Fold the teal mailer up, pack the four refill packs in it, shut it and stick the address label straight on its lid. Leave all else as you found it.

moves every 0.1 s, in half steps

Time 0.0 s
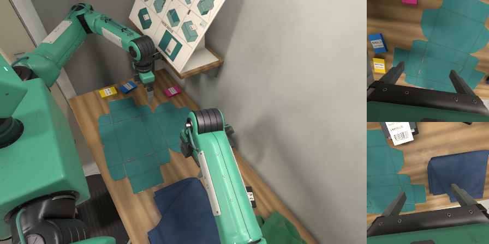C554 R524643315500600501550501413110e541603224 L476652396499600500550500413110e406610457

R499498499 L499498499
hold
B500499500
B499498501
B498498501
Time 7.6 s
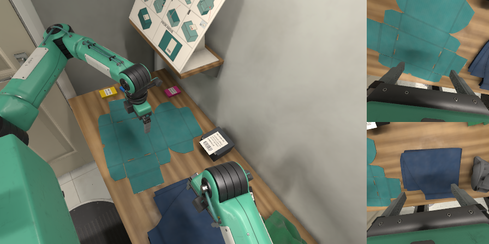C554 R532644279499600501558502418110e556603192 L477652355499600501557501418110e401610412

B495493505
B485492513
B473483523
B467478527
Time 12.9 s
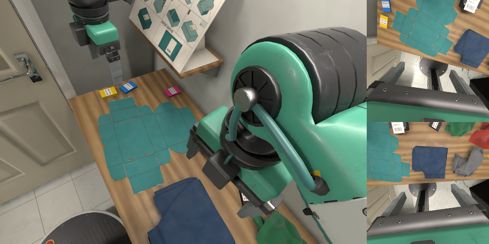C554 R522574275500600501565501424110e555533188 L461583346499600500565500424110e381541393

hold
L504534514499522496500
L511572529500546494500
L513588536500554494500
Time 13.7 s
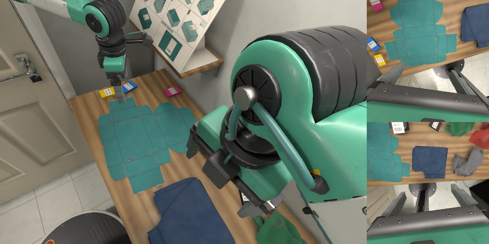C554 R522574275500600501565501424110e555533188 L467613359506600495506495400110e375556394

L512586533499552491500
L514584534498554493500
L514584534500554494500e505530497
L514584534501554492500e509526497
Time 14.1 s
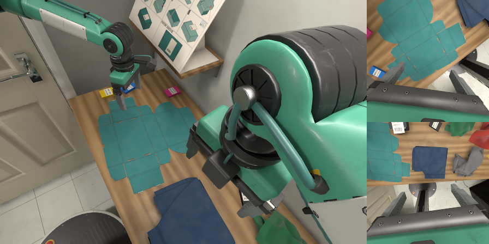C554 R522574275500600501565501424110e555533188 L470632367509599491466494406110e374564394

L514584534499554491500
L512586533498554493500
L512584533500554494500
L512584533500554494500
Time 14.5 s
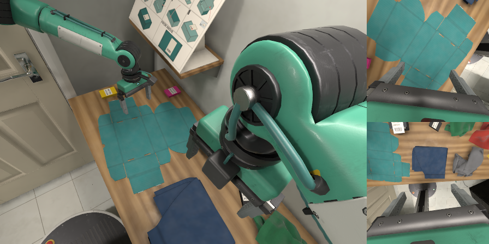C554 R522574275500600501565501424110e555533188 L473652374509598485431496428110e377571392

L512584533498552493500
L514584534499554491500
L513578532501550492500e535534489
L504546518499530496500e528518492
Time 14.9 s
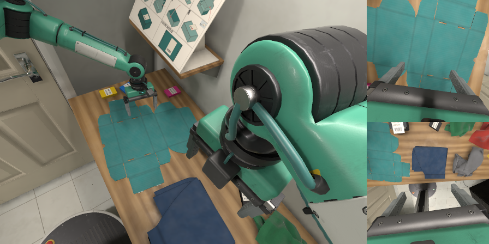C554 R522574275500600501565501424110e555533188 L477670382508598480409499459110e384580390

L501512504501510498500
hold
hold
hold
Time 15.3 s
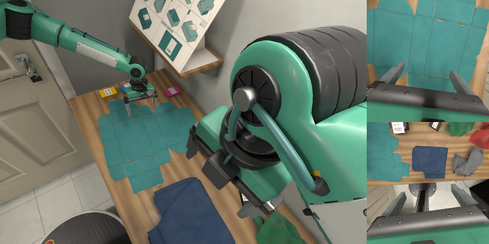C554 R522574275500600501565501424110e555533188 L476670382508598481408500460110e385580390

hold
L501496498
L499494497
hold
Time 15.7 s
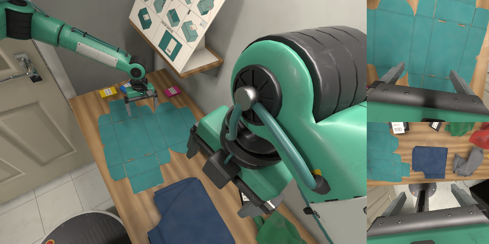C554 R522574275500600501565501424110e555533188 L477670382508598481408500460110e385580390

hold
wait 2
R498500499
R493502502501502503500
R487506506502506507500
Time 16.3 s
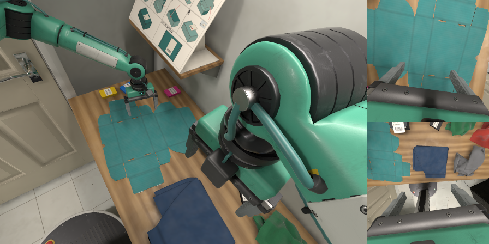C554 R521574275498600501564502423110e555533189 L477670382508598481408500460110e385580390

R482512511503512511500
R475518519501516515500
R467522525501520521500
R458526530502526526500
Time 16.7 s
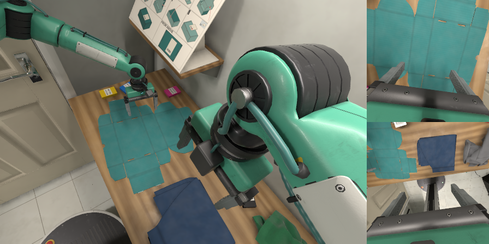C554 R516579280484599503552511415110e556536192 L477670382508598481408500460110e385580390

R449530534500530532500
R443530538498536537500
R439530545495542540500
R433530550491546546500
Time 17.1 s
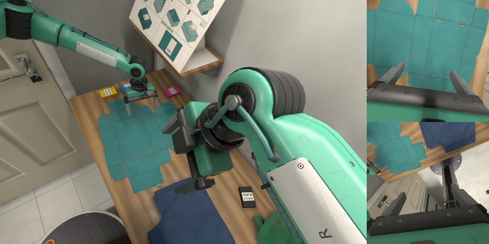C554 R503586290458590509520518404110e557544197 L477670382508598481408500460110e385580390

R427526554488550551500
R426524558481556557500
R429522563474560561500
R429520567466562565500
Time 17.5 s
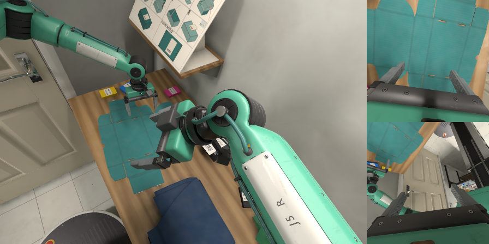C554 R487591304429567519473499404110e557557204 L477670382508598481408500460110e385580390

R434518571458564568500
R443518576450564574500e486586531
R452520581443566578500e479594531
R462526584437564582500e473598525
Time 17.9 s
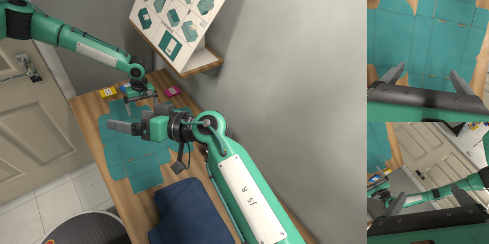C554 R476596322414532539450440438110e554574212 L477670382508598481408500460110e385580390

R472534584431564587500e465602522
R485546584426562591500e460602518
R498556583422560594500e457594515
R509566581419560598500e453588514
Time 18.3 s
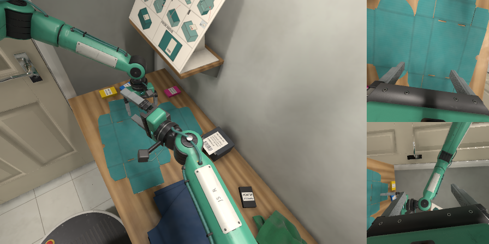C554 R474607341426504567497400503110e546595216 L476670382508598481408500460110e385580390

R520574574419560600500
R529580566420562602500
R539582555423562599500
R546582540428562592500
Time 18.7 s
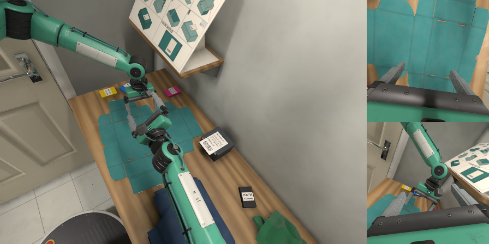C554 R481625355460508591574444538110e538609218 L476670382508598481408500460110e385580390

R547578524433560583500e482518515
R544576508435558575500e494504519
R536572493439556568500e498496520
R526572477441554563500e500492519
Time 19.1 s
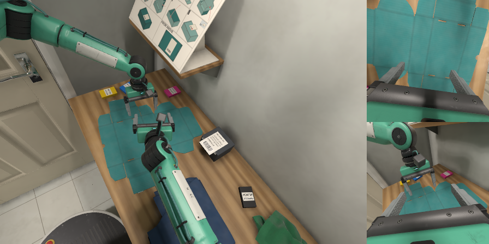C554 R490642357488539591599509510110e535612221 L476670382508598481408500460110e385580390

R519572462441552556500e500490519
R508570450442550548500e500492519
R500564441444548541500e501490521
R497558434446546537500e502490520
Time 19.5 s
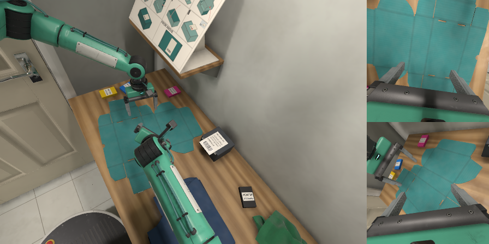C554 R491658346498572569585538463110e535611225 L476670382508598481408500460110e385580390

R492550430449544532500e501490517
R486540426452540524500e499492516
R484530427454536518500e499494516
R483522429457532515500e499494515
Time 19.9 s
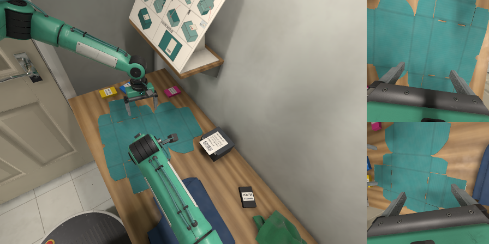C554 R488666330499592539561531427110e535609227 L476670382508598481408500460110e385580390

R486516434462528513500e500494513
R488510439467524510500e501494511
R488506446471518505500e499496508
R490502453476516503500e497498509
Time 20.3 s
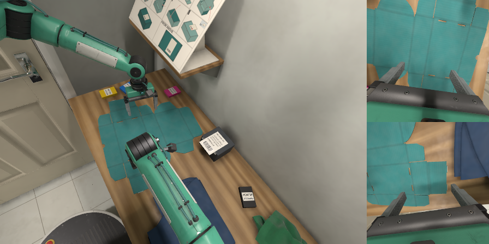C554 R485669318498599516546515412110e535608229 L476670382508598481408500460110e385580390

R491500463480512502500e499498508
R494500473484508503500e500498506
R496498482491506501500
R499498489496504501500
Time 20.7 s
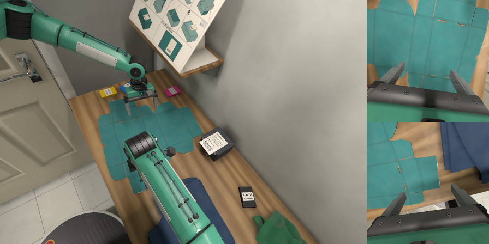C554 R484669313497600506540507408110e535608230 L476670382508598481408500460110e385580390

R500498494
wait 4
R499498496
hold
R499498496
hold
R499498497
hold
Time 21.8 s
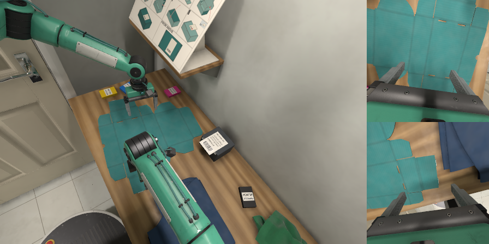C554 R484669312497600506539506408110e535608230 L476670382508598481408500460110e385580390

Le498522493
Le490546486
Le487558481
Le490560478
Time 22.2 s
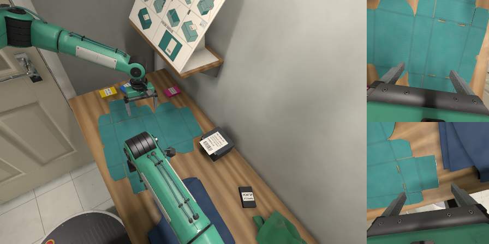C554 R484669312497600506539506408110e535608230 L476670382508598480408500460110e382588388

Le494558475
Le496558473
Le499558470
Le498558468
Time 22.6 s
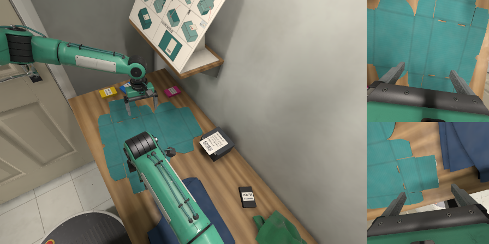C554 R484669312497600506539506408110e535608230 L477670382508598480408500460110e379601382

L501498498e505558466
Le508558463
L499498497502500501500e512558458
Le515556454
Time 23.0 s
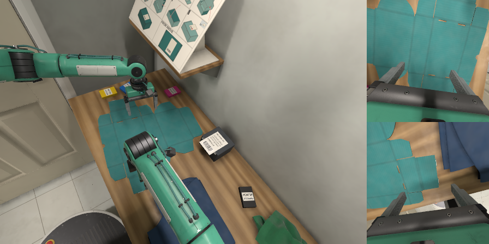C554 R484669312497600506539506408110e535608230 L477670382508598480408500460110e379613374

Le519554454
Le523554451
L501498496e527550450
Le527540456
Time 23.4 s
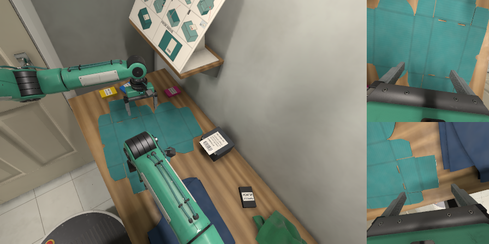C554 R484669312497600506539506408110e535608230 L476670382509598480408500460110e383625363

hold
L499498497
hold
hold
